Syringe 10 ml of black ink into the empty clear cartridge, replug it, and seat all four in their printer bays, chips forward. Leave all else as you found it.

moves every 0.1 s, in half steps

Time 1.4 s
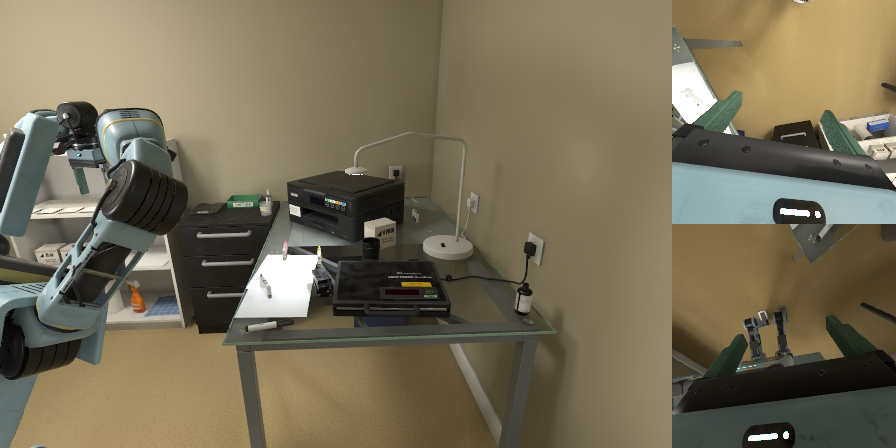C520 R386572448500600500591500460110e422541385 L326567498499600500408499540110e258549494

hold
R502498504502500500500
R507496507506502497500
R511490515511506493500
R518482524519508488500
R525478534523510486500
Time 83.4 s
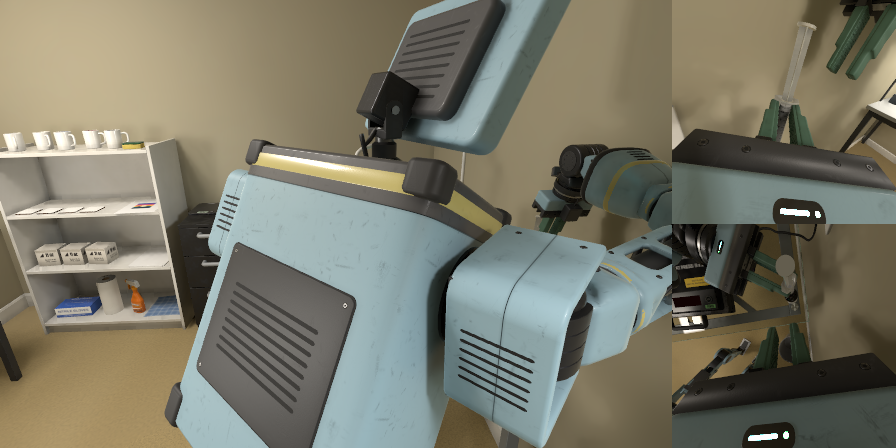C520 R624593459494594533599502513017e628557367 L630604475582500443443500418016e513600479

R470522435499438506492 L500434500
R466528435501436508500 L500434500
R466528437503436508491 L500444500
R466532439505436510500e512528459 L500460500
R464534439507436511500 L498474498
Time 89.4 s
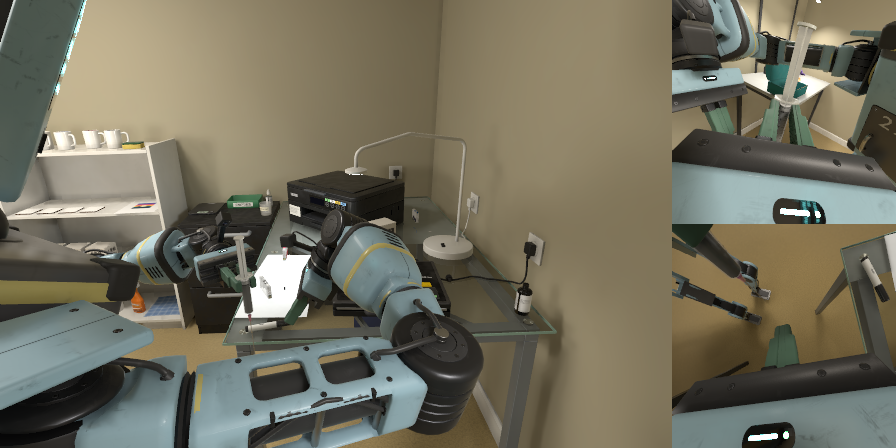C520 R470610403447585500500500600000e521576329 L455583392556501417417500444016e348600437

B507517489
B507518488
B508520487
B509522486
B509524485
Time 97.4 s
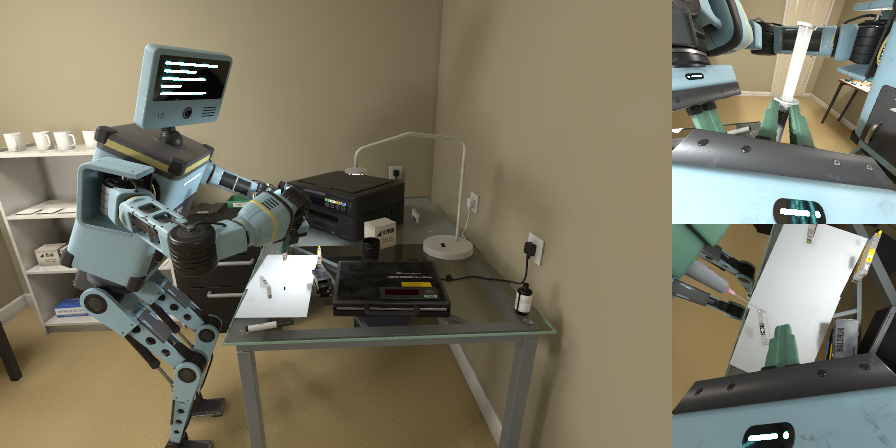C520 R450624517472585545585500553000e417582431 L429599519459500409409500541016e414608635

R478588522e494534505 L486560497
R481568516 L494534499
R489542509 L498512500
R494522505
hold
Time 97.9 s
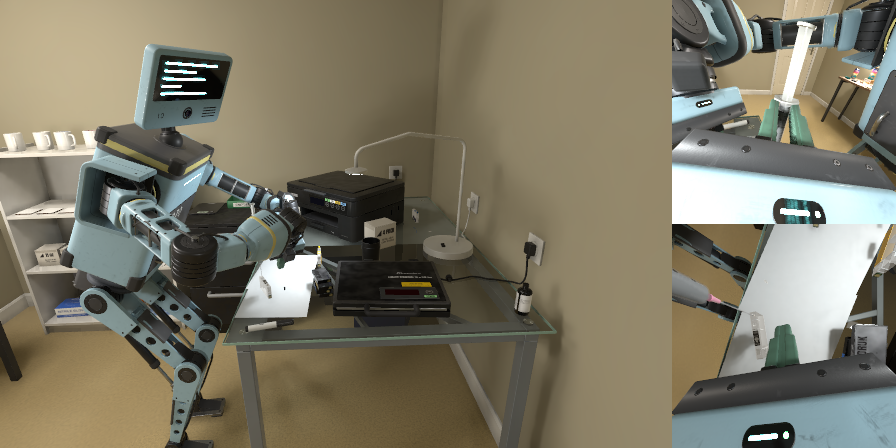C520 R447637520472585545585500553000e416588432 L428605518459500409409500541016e411613635

L500500500
R500500500
hold
hold
hold
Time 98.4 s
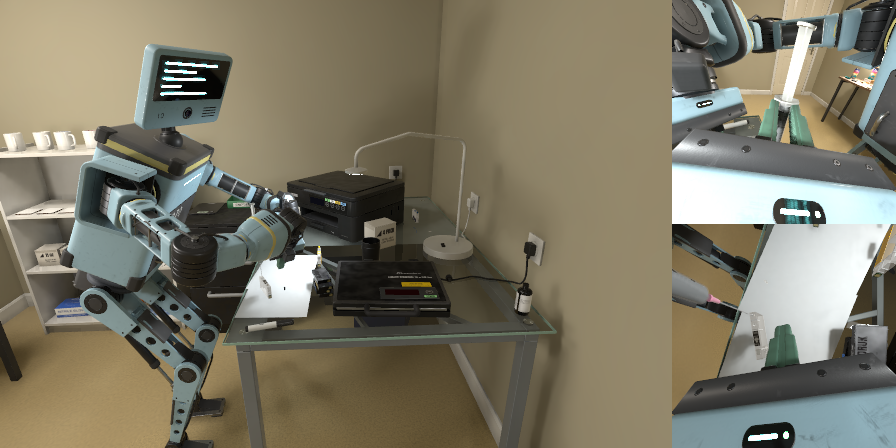C520 R447637520472585545585500553000e416588432 L428605518459500409409500541016e411613635

R491500495500502500500
R479500488500506500500
R457500474500512500500
R440500464500518500500
R428500467500520500500
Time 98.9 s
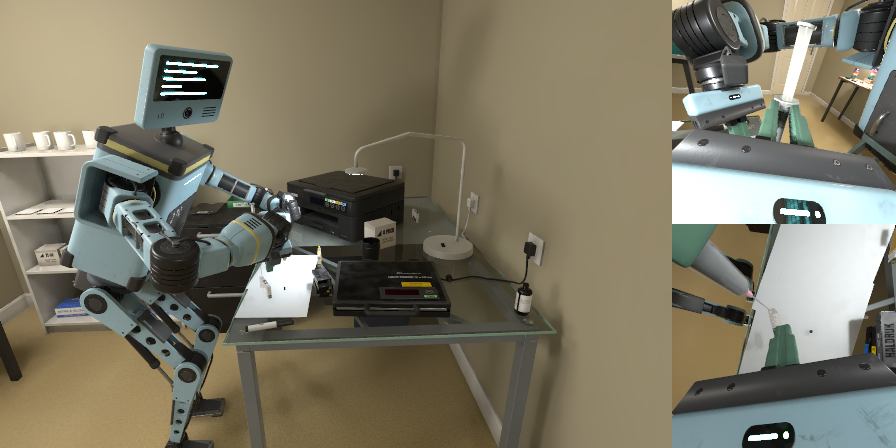C520 R437637514477585548590500543000e409588424 L428605518459500409409500541016e411613635

R421500473500522500500e440482444
R418500486500522500500
R425498495500518500500
R444500499500512502500
R466500499500508502500
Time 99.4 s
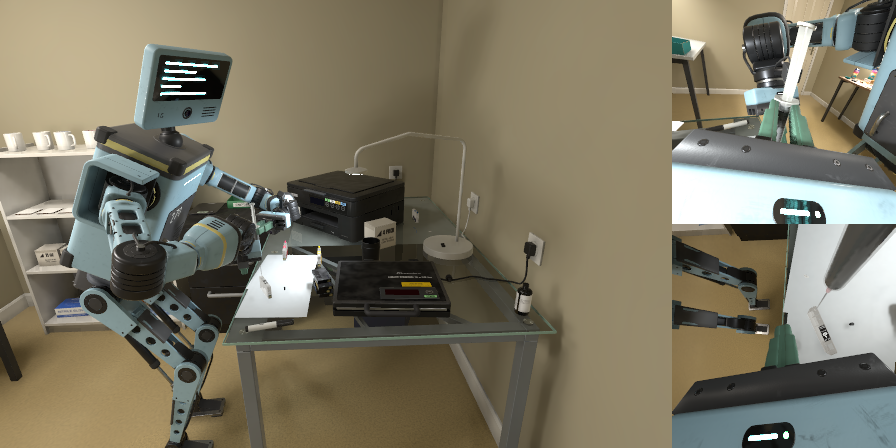C520 R418637512485585551596500529000e395585413 L428605518459500409409500541016e411613635

R484500500
R494500501500502500500
hold
hold
hold
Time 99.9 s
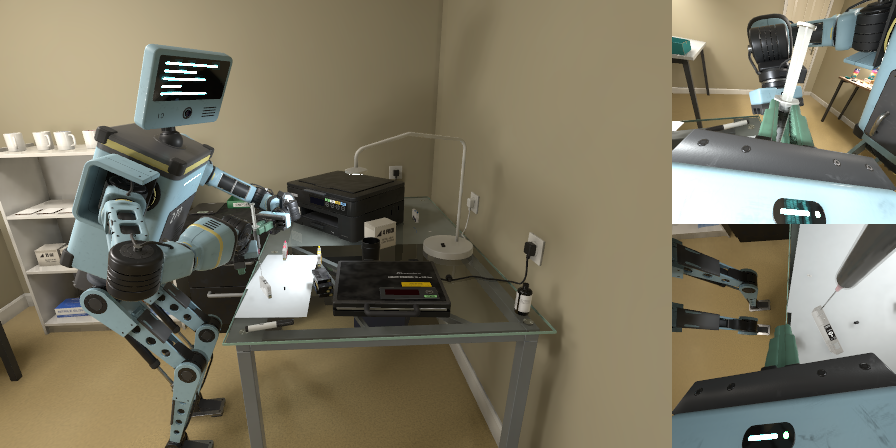C520 R417637512486585551596500527000e394585412 L428605518459500409409500541016e411613635

hold
L498500500
hold
L496502502
L498508502
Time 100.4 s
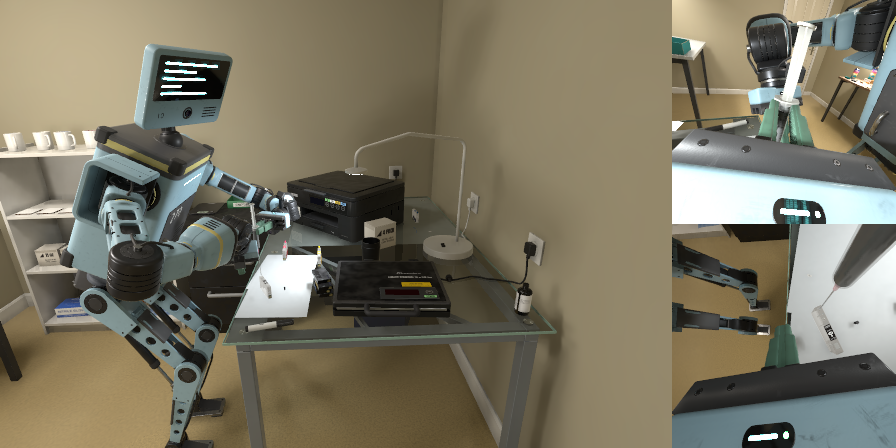C520 R417637512486585551596500527000e394585412 L428605519459500409409500541016e411613635

L498512500
L500510500
L500508500
hold
hold
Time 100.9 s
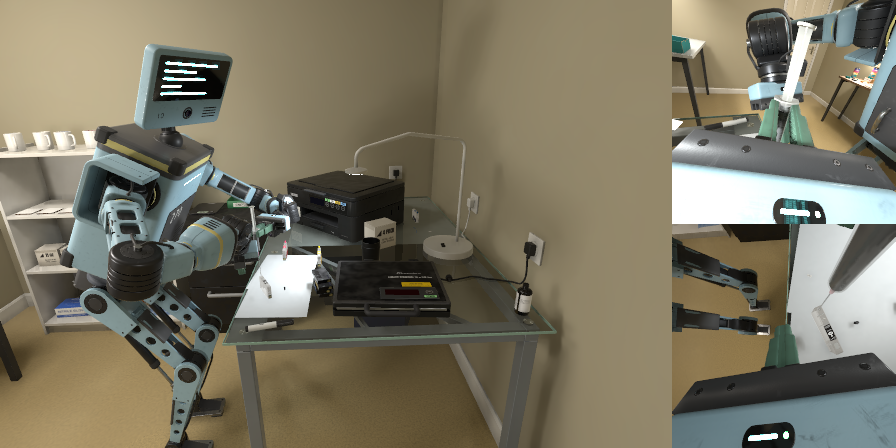C520 R417637512486585551596500527000e394585412 L427607519459500409409500541016e410614635

hold
R502484496498500500500 L500508500
R505464493494500499500 L500514500
R513432491492500497500 L500518500
R517402490490500497500 L500516500
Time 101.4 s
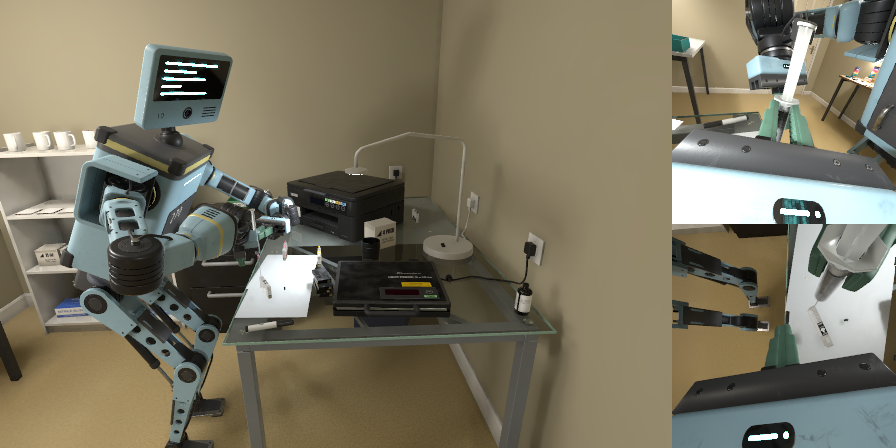C520 R419627510487587547596500527000e395582412 L428610519459500409409500541016e409615635

R521384492485500495500e533448513 L500510500
R522380498485498495500e545444524 L500504500
R525378506485500495500e554446537 L500502500
R523384514486500497500e559444547
R523390530486500497500
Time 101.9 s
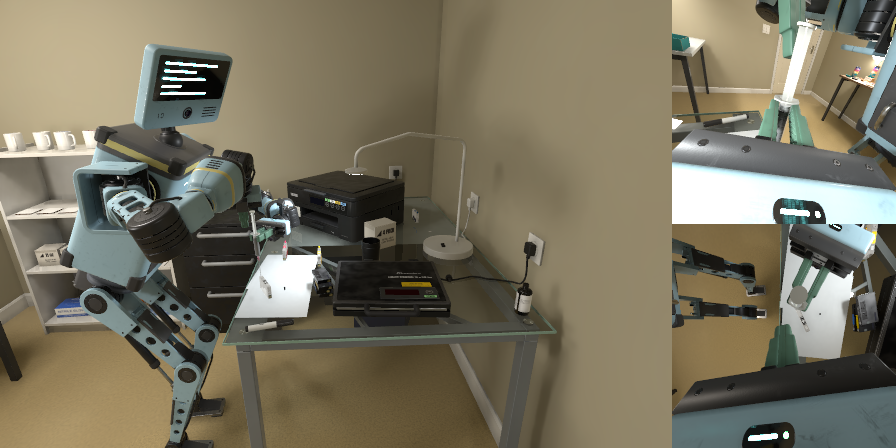C520 R425595511491593535596500527000e407567419 L428611518459500409409500541016e409616634

R520408542486500497500
R513444553486500497500
R509478555488500497500
R504506540
R502518518498500498500 L500500500
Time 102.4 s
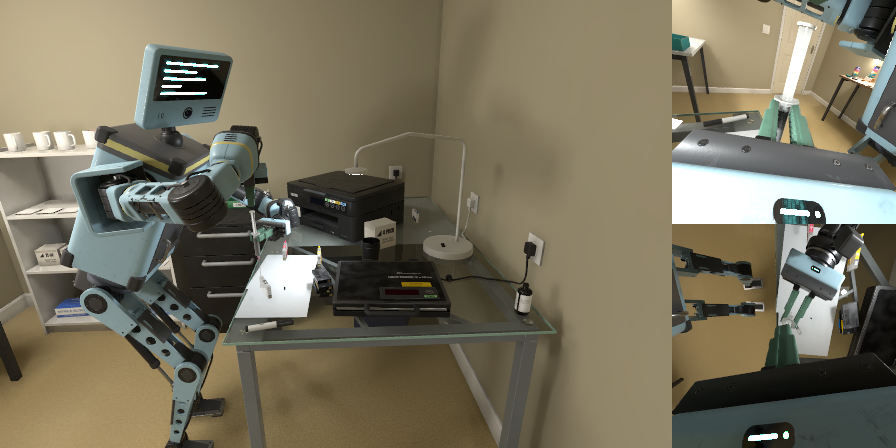C520 R428586523493597525596500527000e422558436 L428611519459500409409500541016e409616634

R500520504
R500516502
R500514502
R500512500
R500512498
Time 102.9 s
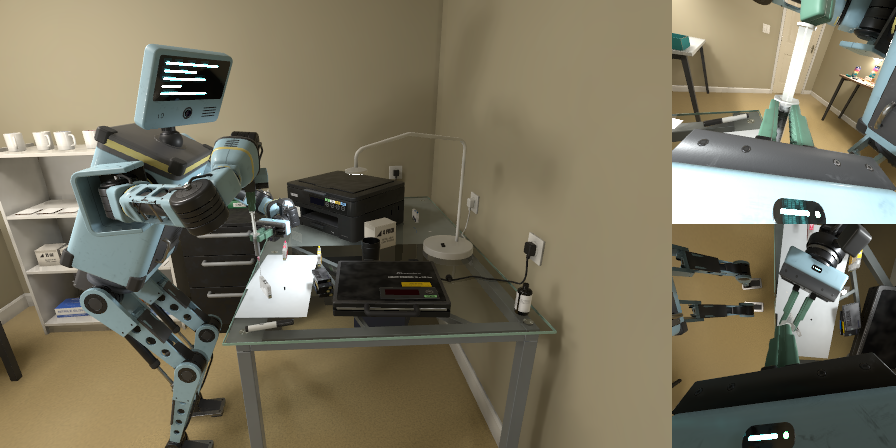C520 R428589523493597525596500527000e422560436 L428611519459501409409500541016e409616634

R500514500
R500514500
R500516500
R500518500
R498518500
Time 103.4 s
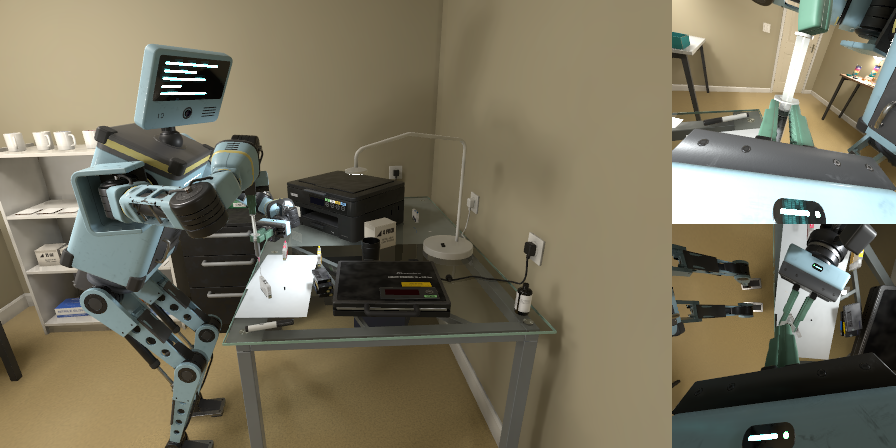C520 R428592523493597525596500527000e422561436 L428612519459501409409500541016e409616634

R498518500e498502496
R500520498
R500520498
R500520500
R500520500
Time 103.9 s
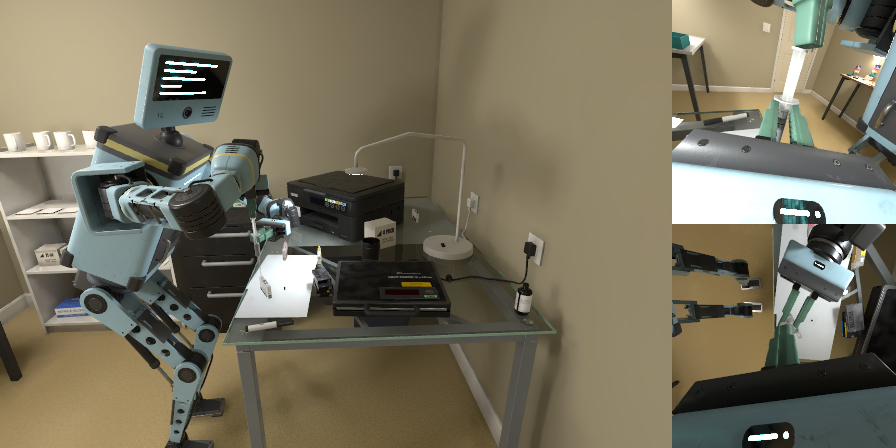C520 R428594523493597525596500527000e422562435 L428612519459501409409500541016e409615634

R498520500
R498522500
R498522500
R500520500
R500520498
